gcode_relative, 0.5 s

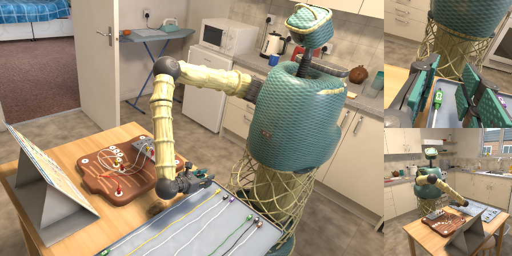R 537 -33 74, -96 -4 -27, -3 100 -1, 34. Base. Camera 1241 535 846, -61 -60 -51, -75 65 12

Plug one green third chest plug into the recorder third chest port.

G91 G1 X-6.8 Y-1.5 Z-26.3 A-0.2 B-0.1 C0.5 S20.8
